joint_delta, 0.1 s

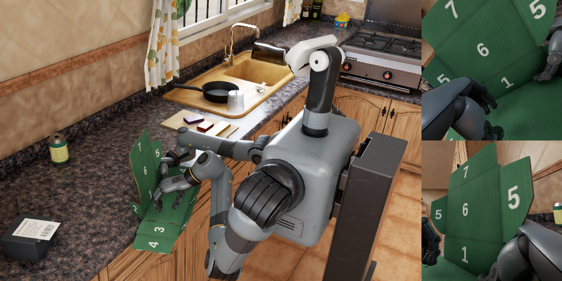R joints 38 15 -1 48 99 -77 -45, 624 -74 930, -28 81 -52, 72 53 44, 57, tips 18 10 121, 27 83 124, 6 83 125, -16 83 121. L joints 18 -1 -53 92 -35 -102 84, 501 -11 937, 14 10 -98, -81 -55 -18, 31, tips 17 -23 123, 26 -71 125, 6 -71 124, -15 -71 121. Torso joints 747. Base. Camera -200 928 1866, 43 -75 -50, -85 -52 4

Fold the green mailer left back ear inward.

R502495504478504497484511t492490499i500500500m500500500r500500500 L501501502500502502499499t500500500i500500500m500500500r500500500 B500500500
